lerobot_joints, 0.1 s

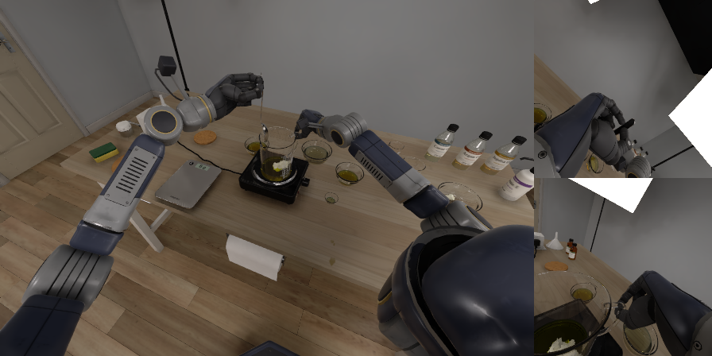R joints 67 64 -73 87 44 -43 39, 645 -365 201, 46 19 -87, 87 -28 40, 0, tips 16 37 123, 17 51 125, 6 44 65, -10 42 58, -22 41 53. L joints -1 66 -45 67 96 -33 46, 563 -215 423, -32 -95 5, -95 32 -3, 1, tips 18 -34 106, 19 -56 108, 6 -45 67, -10 -41 60, -21 -40 54. Torso joints 669. Camera 109 -32 631, 64 -26 -72, -38 -92 0
{"right_j1.pos": 67.1, "right_j2.pos": 63.9, "right_j3.pos": -72.9, "right_j4.pos": 86.9, "right_j5.pos": 44.0, "right_j6.pos": -42.6, "right_j7.pos": 38.6, "right_grip.pos": 0, "right_thumb_x.pos": 15.6, "right_thumb_y.pos": 36.9, "right_thumb_z.pos": 123.5, "right_index_x.pos": 16.7, "right_index_y.pos": 51.3, "right_index_z.pos": 124.9, "right_middle_x.pos": 6.5, "right_middle_y.pos": 44.2, "right_middle_z.pos": 65.0, "right_ring_x.pos": -9.7, "right_ring_y.pos": 41.6, "right_ring_z.pos": 57.9, "right_little_x.pos": -21.6, "right_little_y.pos": 40.8, "right_little_z.pos": 52.6, "left_j1.pos": -0.7, "left_j2.pos": 66.1, "left_j3.pos": -45.3, "left_j4.pos": 67.0, "left_j5.pos": 96.4, "left_j6.pos": -32.5, "left_j7.pos": 46.4, "left_grip.pos": 1, "left_thumb_x.pos": 18.0, "left_thumb_y.pos": -34.0, "left_thumb_z.pos": 106.4, "left_index_x.pos": 19.1, "left_index_y.pos": -55.5, "left_index_z.pos": 108.3, "left_middle_x.pos": 6.4, "left_middle_y.pos": -44.5, "left_middle_z.pos": 66.9, "left_ring_x.pos": -10.2, "left_ring_y.pos": -41.3, "left_ring_z.pos": 60.0, "left_little_x.pos": -21.3, "left_little_y.pos": -40.5, "left_little_z.pos": 53.9, "t1.pos": 668.8}

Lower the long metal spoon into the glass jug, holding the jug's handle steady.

{"right_j1.pos": 67.2, "right_j2.pos": 63.9, "right_j3.pos": -72.9, "right_j4.pos": 87.0, "right_j5.pos": 44.0, "right_j6.pos": -42.7, "right_j7.pos": 38.7, "right_grip.pos": 0, "right_thumb_x.pos": 15.7, "right_thumb_y.pos": 42.4, "right_thumb_z.pos": 122.5, "right_index_x.pos": 17.3, "right_index_y.pos": 47.8, "right_index_z.pos": 124.3, "right_middle_x.pos": 6.5, "right_middle_y.pos": 44.3, "right_middle_z.pos": 64.9, "right_ring_x.pos": -9.7, "right_ring_y.pos": 42.4, "right_ring_z.pos": 58.0, "right_little_x.pos": -21.2, "right_little_y.pos": 40.6, "right_little_z.pos": 52.9, "left_j1.pos": -7.9, "left_j2.pos": 66.7, "left_j3.pos": -39.5, "left_j4.pos": 56.5, "left_j5.pos": 100.9, "left_j6.pos": -29.8, "left_j7.pos": 38.3, "left_grip.pos": 0, "left_thumb_x.pos": 18.0, "left_thumb_y.pos": -37.0, "left_thumb_z.pos": 105.4, "left_index_x.pos": 19.9, "left_index_y.pos": -50.5, "left_index_z.pos": 105.0, "left_middle_x.pos": 6.4, "left_middle_y.pos": -44.6, "left_middle_z.pos": 66.8, "left_ring_x.pos": -9.5, "left_ring_y.pos": -40.8, "left_ring_z.pos": 60.2, "left_little_x.pos": -20.8, "left_little_y.pos": -40.4, "left_little_z.pos": 53.7, "t1.pos": 668.9}
